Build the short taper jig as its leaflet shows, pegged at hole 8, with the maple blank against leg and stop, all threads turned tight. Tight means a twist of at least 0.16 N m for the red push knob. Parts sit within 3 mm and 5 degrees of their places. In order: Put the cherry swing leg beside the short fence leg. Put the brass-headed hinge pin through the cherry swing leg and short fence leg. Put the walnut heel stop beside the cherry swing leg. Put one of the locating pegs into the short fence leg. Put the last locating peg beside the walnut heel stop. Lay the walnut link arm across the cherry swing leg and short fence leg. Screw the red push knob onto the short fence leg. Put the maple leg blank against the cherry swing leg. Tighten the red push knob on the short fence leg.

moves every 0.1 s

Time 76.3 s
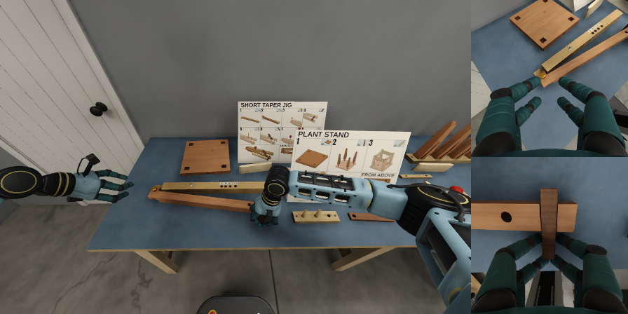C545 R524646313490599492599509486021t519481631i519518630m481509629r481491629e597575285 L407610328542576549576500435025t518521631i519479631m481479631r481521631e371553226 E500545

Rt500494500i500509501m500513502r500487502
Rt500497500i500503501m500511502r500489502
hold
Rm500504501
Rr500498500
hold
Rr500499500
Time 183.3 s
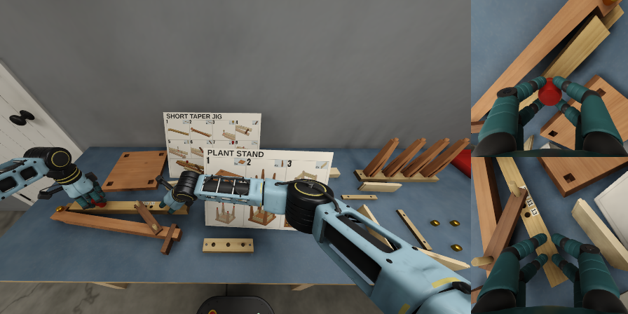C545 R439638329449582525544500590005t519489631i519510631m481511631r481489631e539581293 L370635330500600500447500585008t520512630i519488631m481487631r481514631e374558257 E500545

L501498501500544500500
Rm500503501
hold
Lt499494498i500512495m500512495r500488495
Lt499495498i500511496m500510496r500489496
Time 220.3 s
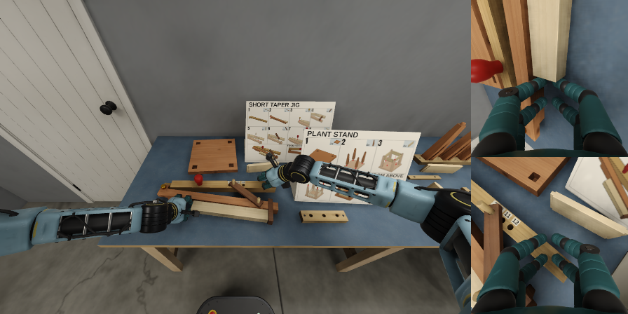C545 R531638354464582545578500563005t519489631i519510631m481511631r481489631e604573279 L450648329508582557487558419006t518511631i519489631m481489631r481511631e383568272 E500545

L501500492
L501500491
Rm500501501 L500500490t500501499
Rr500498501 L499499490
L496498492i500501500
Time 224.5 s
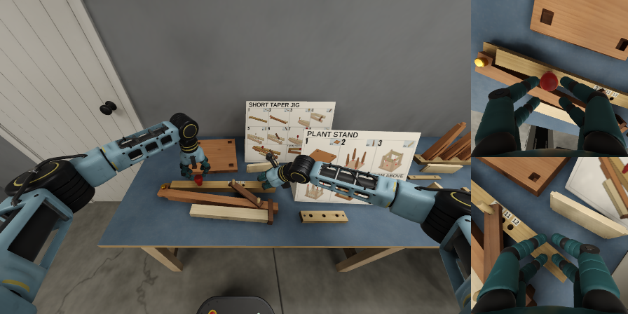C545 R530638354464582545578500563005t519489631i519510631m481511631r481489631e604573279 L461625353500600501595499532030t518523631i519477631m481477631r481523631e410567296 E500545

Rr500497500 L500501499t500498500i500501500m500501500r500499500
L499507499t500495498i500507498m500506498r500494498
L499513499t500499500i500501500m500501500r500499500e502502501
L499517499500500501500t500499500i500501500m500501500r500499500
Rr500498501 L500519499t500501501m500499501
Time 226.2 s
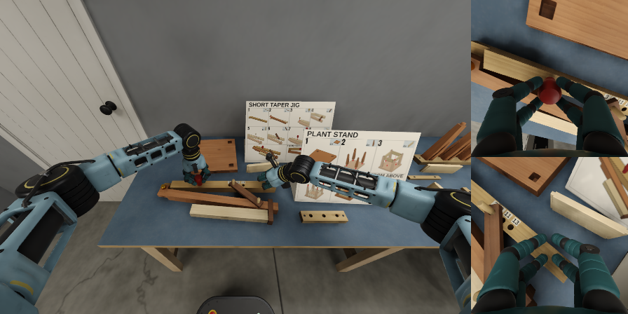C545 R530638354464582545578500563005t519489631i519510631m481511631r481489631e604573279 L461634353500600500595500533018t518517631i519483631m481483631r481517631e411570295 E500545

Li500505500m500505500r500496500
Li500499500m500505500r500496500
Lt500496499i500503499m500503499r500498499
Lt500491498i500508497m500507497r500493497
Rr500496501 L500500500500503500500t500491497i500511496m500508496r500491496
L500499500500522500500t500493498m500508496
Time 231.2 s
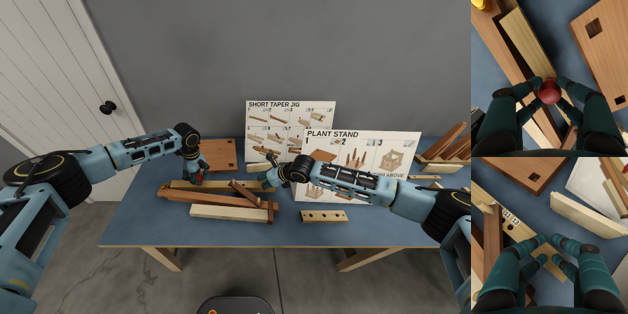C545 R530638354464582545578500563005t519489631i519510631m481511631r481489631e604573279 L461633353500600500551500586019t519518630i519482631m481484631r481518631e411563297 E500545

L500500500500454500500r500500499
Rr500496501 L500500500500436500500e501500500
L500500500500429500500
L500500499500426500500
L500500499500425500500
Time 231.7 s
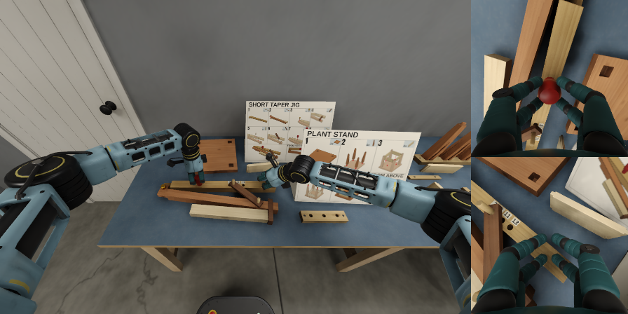C545 R530638354464582545578500563005t519489631i519510631m481511631r481489631e604573279 L461634353500600500469500595019t519518630i519482631m481483630r481518630e411564297 E500545

L500500499500424500500r500500501e501502500
L500500499500424500500
L500500500500424500500m500501501
Rm500507502 L500500500500424500500r500499500
L500500500500424500500e502501501
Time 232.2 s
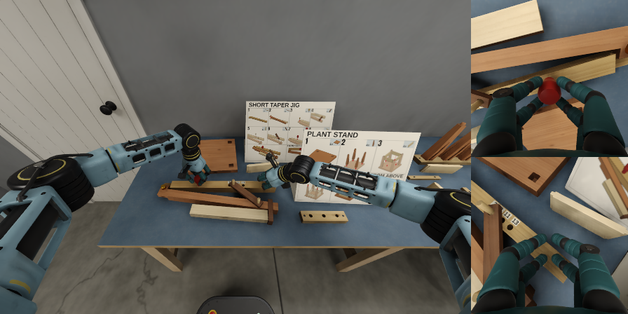C545 R530638354464582545578500563005t519489631i519510631m481511631r481489631e604573279 L461634353500600500403500523019t519518630i519482631m481483631r481518631e411565296 E500545

Rr500497502 L500499499500424500500m500501500
L500499499500424500500
L500499499500424500500m500501499
L500500500500424500500e501501500
L500500500500424500500m500502499
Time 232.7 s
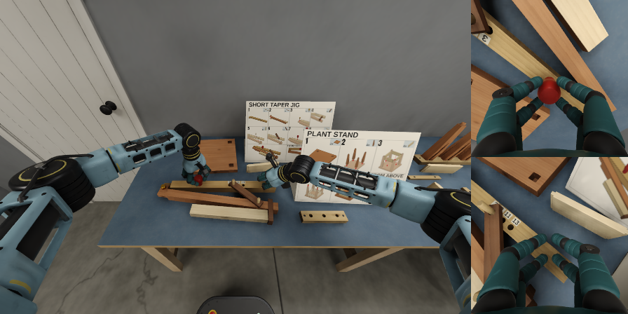C545 R530638354464582545578500563005t519489631i519510631m481512631r481490631e604573279 L461634353500600500430500429019t519518630i519482631m481483631r481517630e411566296 E500545

L500500500500424500500
L500500499500424500500
L500500499501425500500
L500500499501425500500e500504499
Rm500505502r500495501 L500500500501424500500
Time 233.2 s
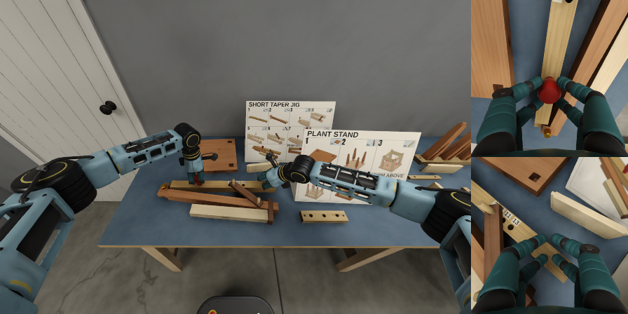C545 R530638354464582545578500563005t519489631i519510631m481512631r481490631e604573279 L461634353499600500524500403019t519518630i519482631m481484630r481517630e411567296 E500545

L500500499501424499500
Rr500495502 L500500499500424500500e501502500
L500500499500424500500m500500499
Rm500506503 L500499500500424500500m500500499
L500499500501424500500m500499500
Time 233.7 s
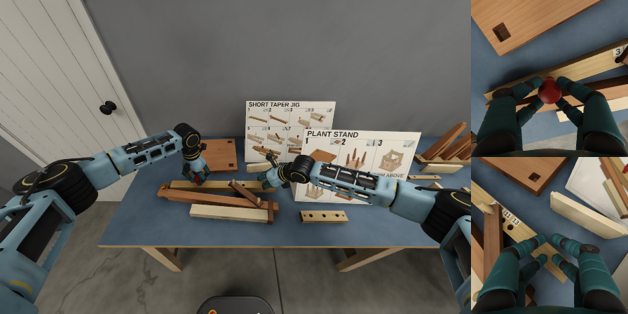C545 R530638354464582545578500563005t519489631i519510631m481511631r481489631e604573279 L461634353500600500595500470019t519518630i519482631m481484630r481517630e411568296 E500545

L500499500501424500500m500500501e501505499
L500500499500428500500
L500500500500447500500
L500500500500469500500t500499500
hold
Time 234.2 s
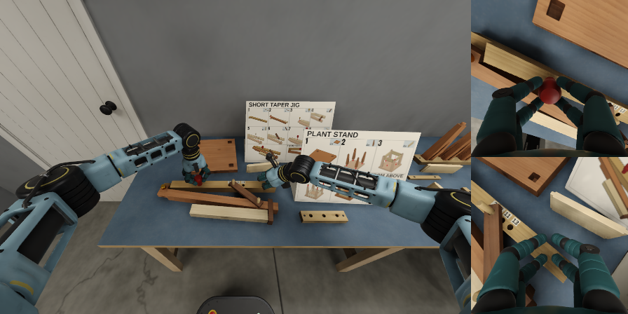C545 R530638354464582545578500563005t519489631i519510631m481511631r481489631e604573279 L461634353500600500590500544019t519518630i519482631m481484631r481517630e411570295 E500545

Lt500497500i500504500m500504500r500502500
hold
Lt500496500i500504500m500499500
Lt499502500i500504500
Rr500496501 Lt499498499i500504498m500506498r500496499
Rm500507502 Lt500495498i500508496m500512496r500491497
L501500499500504500500i500507497m500510497r500492498
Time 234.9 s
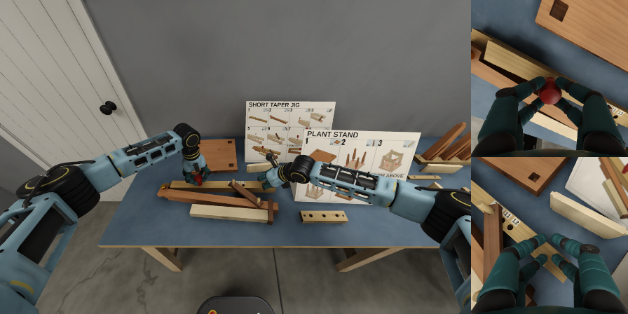C545 R531638354464582545578500563005t519489631i519510631m481511631r481489631e604573279 L461634353500600500589500546013t519516630i519487630m481486631r481517630e411571295 E500545

L501500499500523500500t500494498i500508497m500509497r500492498e501496502
L501499499500545500500
L501499499500562500500
L501499499500571500500t500494498i500510496m500510496r500492497
L501499499500574500500t500493498i500511496m500511496r500490497e501495502
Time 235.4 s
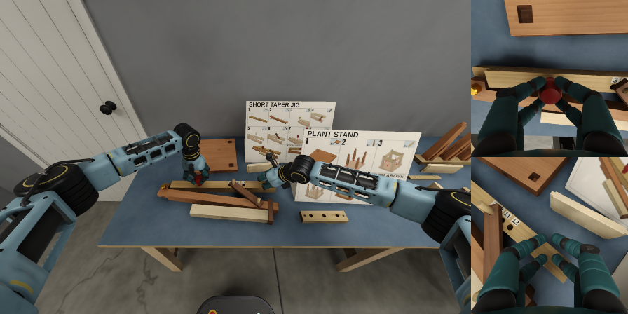C545 R531638354464582545578500563005t519489631i519510631m481511631r481489631e604573279 L461634353500600500600500492011t519514630i519487630m481487630r481516630e411569295 E500545

L501499499500575500500t499493497i500512495m500512495r500489496
L500499499500576500500i500513495
L500499500500576500500
L500499500500576500500t499494498m500512495e501495502
L500499499500576500500
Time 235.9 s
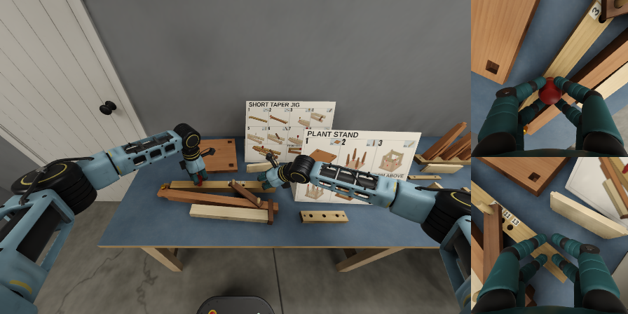C545 R530638354464582545578500563005t519489631i519510631m481511631r481489631e604573278 L461634353500600500545500411010t519513630i519487630m481488630r481515630e411568296 E500545

Rr500496502 L500499499500576500500
L500499499499576500500
L500499499499576500500e502494502
L500499499500576501500
L500499499500576500500
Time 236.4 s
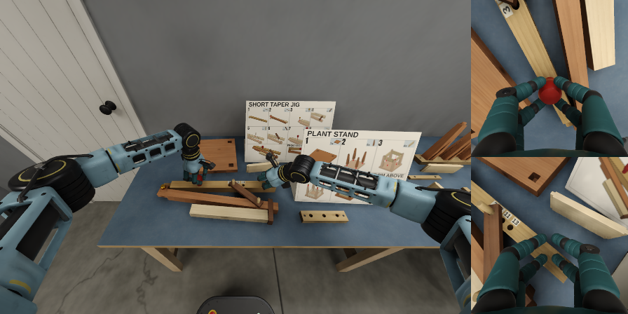C545 R530638354464582545578500563005t519489631i519510631m481511631r481489631e604573278 L461634353500600500448500415010t519513630i519487630m481488630r481515630e411566296 E500545

L499499499500576500500
L499499499500576500500
L499499499500576500500e501497501
L499499500500576501500
L499499500500576501500
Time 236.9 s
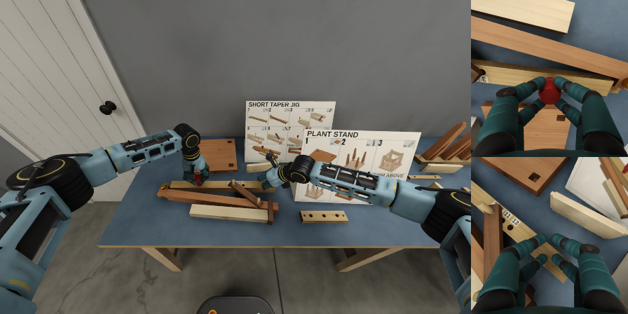C545 R530638354464582545578500563005t519489631i519510631m481511631r481489631e604573279 L461634353500600500400500501010t519513630i519487630m481488630r481515630e411565296 E500545

L499499500500576501500
L499499500500576500500e502497502
L499499500500576500500
L499498500500576500500
L499498500500575500500
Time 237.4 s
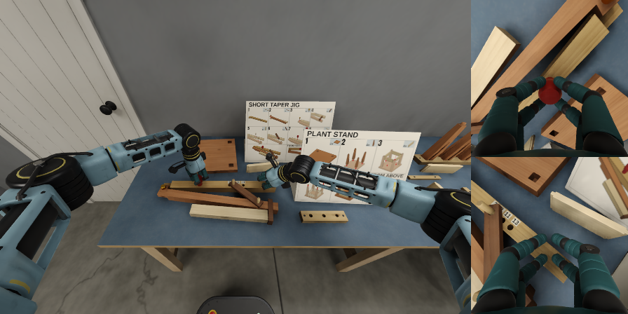C545 R530638354464582545578500563005t519489631i519510631m481511631r481489631e604573279 L461634353500600500448500586009t519513630i519487630m481488630r481515630e411565297 E500545

L499498500500576500500e501496501
L499498500500576500500
L499498500501573500500
L500498500501554500500
Lt497495498i500513495m500510496r500487495
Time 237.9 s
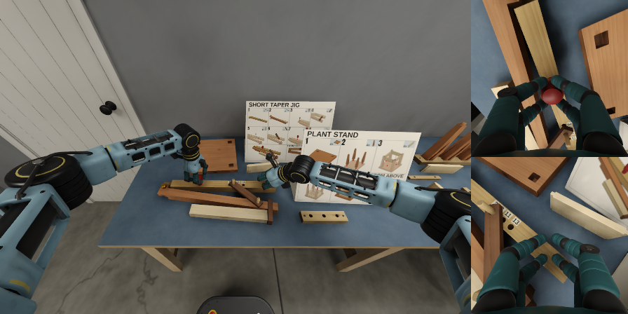C545 R530638354464582545578500562005t519489631i519510631m481511631r481489631e604573278 L460634353500600500540500592002t521509629i519491629m481492629r481518631e411564296 E500545

L501498499500515500500
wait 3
Rm500505502
Lt497497499
Lt497500499i500505497m500502498r500488496
Lt497506501i500496501m500493501r500496499
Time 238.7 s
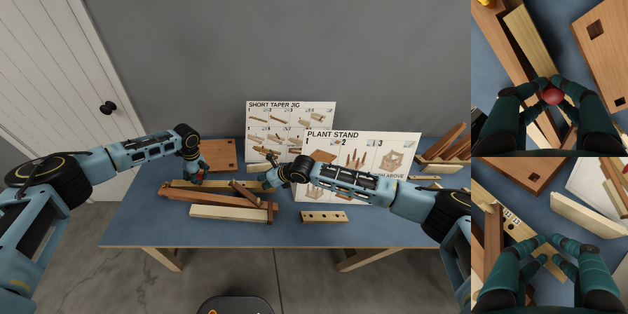C545 R531638354464582545578500562005t519489631i519510631m481512631r481489631e604573278 L461634353500600500550500586002t523509629i519490629m481494629r481518631e411564296 E500545

Lt497510502i500490502m500486502r500501500
Lt497512502i500489502m500486502r500502500
Rr500495501 Lt497509501i500491501m500489501
L501500499t498506501i500496501m500496501
Lt498503500i500499500
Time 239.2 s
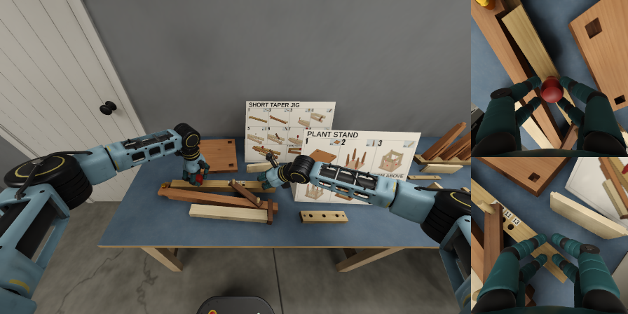C545 R530638354464582545578500563005t519489631i519510631m481511631r481488631e604573279 L461634353500600500551500586028t518523631i519479631m481479631r481520631e411564297 E500545

Rm500505502 Lt499500500m500501500
Lt500497500
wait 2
Rr500497502 Lt500498499
Rm500504502 Lt500498499
hold
Rm500504502 L500498499t500505500i500494500m500494500r500506500
L500487499t500515500i500485500m500485500r500515500
L501474498501499500500t500517499
Rr500497501 L507468490505497498500t500510500m500491500r500509500e486485495
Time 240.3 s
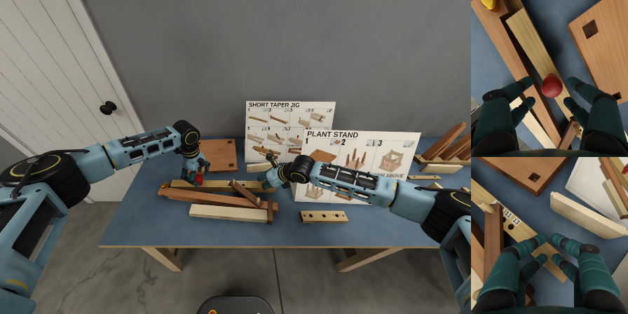C545 R530638354464582545578500563005t519489631i519510631m481511631r481488631e604573279 L461630353500600501551499586052t518536631i519467631m481467631r481533631e410563297 E500545

L514470479509494495500t500502500e476485489
L520480470514491493500
L524490463516489492500
L526499461517488492500t500499500
Rr500498501 L527504460518488492500
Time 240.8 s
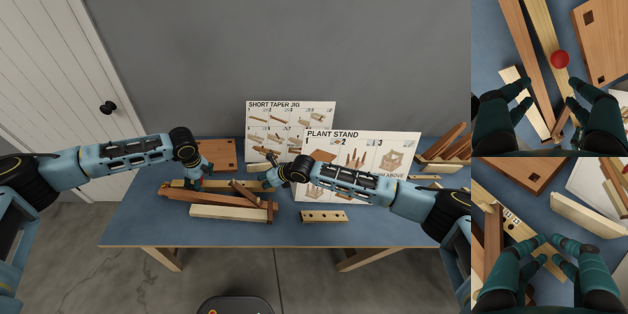C545 R531638354464582545578500563005t519489631i519510631m481511631r481488631e604573279 L469623342507598521539478589054t518536631i519465631m481465631r481535631e401559292 E500545

L527507460518488492500
Rm500503501 L527509460518488492500
L527511460518488493500
L528513460519489494500
L526517463518490495500
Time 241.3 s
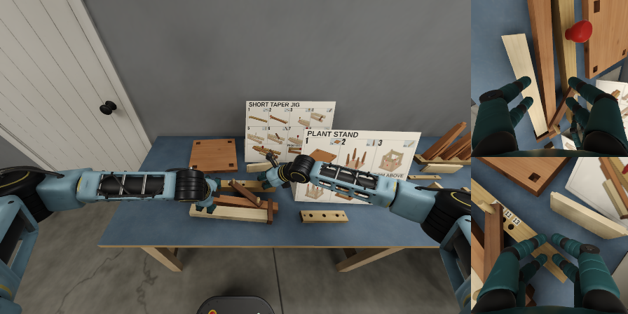C545 R530638354464582545578500563005t519489631i519510631m481512631r481489631e604573279 L479627327510588546522453585054t518535631i519465631m481465631r481535631e399564290 E500545

L523521468515491496500
L517526478511494496500
L510530488
L504534495
Rr500498500 L501534499
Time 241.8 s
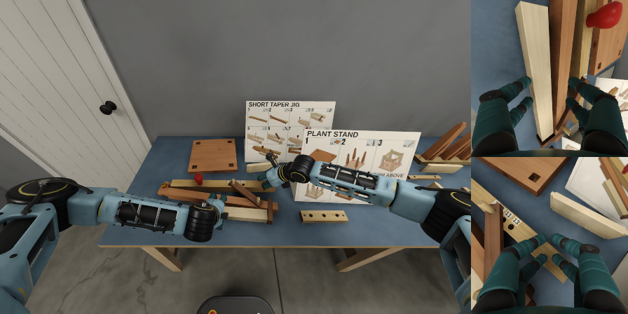C545 R530638354464582545578500563005t519489631i519510631m481512631r481489631e604573279 L484638320510582557514442580054t518535631i519465631m481465631r481535631e404574291 E500545

L501527503500500500500
Rm500502501r500499500 L501518505
L502509508
L502504508
L502501508
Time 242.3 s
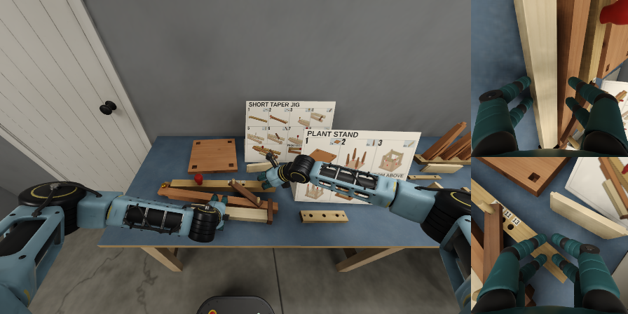C545 R530638354464582545578500563005t519489631i519510631m481511631r481488631e604573279 L484644323510582557514443581054t518535631i519464631m481465631r481535631e406577291 E500545

Rr500500501 L502500508
L502500506
Li500501500
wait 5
Rm500501501 Li500502500
hold
hold
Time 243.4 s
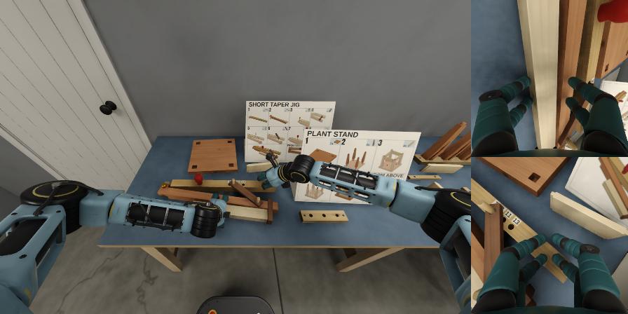C545 R530638354464582545578500563005t519489631i519510631m481512631r481489631e604573279 L485644325510582557514442581054t518535631i519465631m481465631r481535631e407576291 E500545

L501500502
Rr500501500 L501500504
L501500504
Rm500501500 L501500503
L500500502
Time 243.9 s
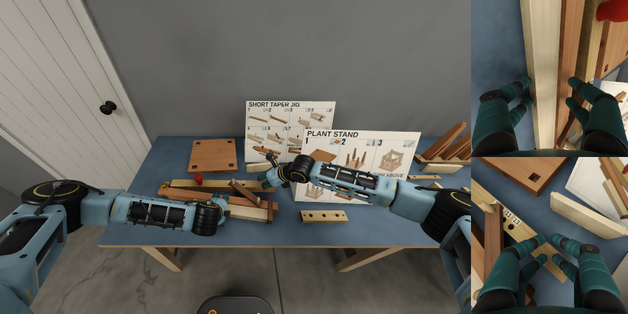C545 R530638354464582545578500563005t519489631i519510631m481512631r481489631e604573279 L485644326510582557514442581054t518535631i519465631m481465631r481535631e407576291 E500545

hold
hold
R501494499 L499494496
R501483498t500494500i500507500m500506500r500494500 L499485491
R501469492t500482500i500519500m500520500r500479500e509486496 L498470489
R500458482t500482500i500519500e514481492 L495457489i500500499
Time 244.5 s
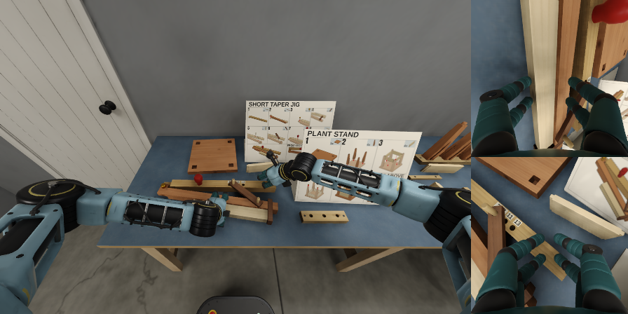C545 R530634353464582545578500562019t519482631i519517631m481519631r481483632e605571277 L485641323510582557514443581053t518535631i519466631m481465631r481535631e406575290 E500545

R500451469m500512500r500487500e519479486 L483451494i500499500
R501449458e522480480 L469452499
R503451449e525479474 L455457504
R505455444 L448462506
R505463446 L450469506
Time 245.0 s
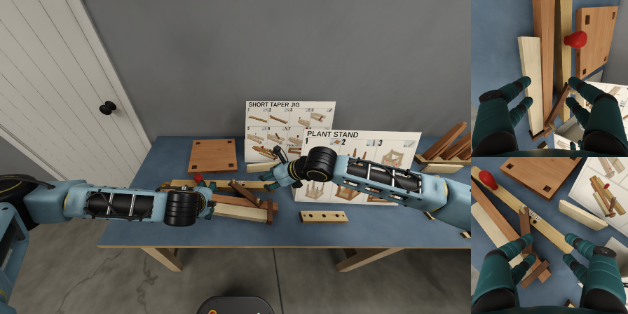C545 R531616338464581545578500562045t519470631i519531631m481530631r481470631e614563270 L473623324510582557514442581054t518535631i519465631m481465631r481535631e393565284 E500545

R505470453 L458476505
R503481468 L473485504
L486492502
hold
L498499500
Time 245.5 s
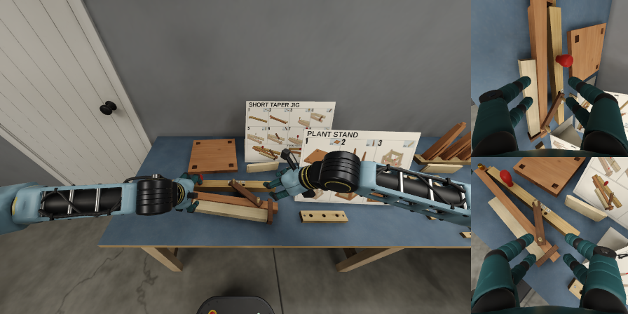C545 R532608326464582545578500562045t519470631i519531631m481530631r481470631e618560263 L463617326510582557514442581054t518535631i519465631m481465631r481535631e384560276 E500545

R500499498
hold
hold
hold
hold
L499500499
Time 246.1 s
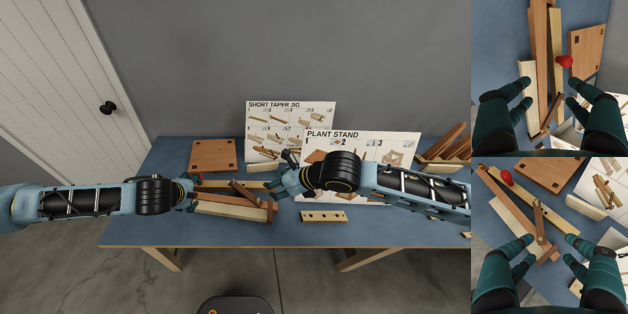C545 R532608326464582545578500563045t519470631i519531631m481530631r481470631e618560263 L462617326510582557514442581054t518535631i519465631m481465631r481535631e384560276 E500545

hold
L499499498
hold
hold
hold
hold
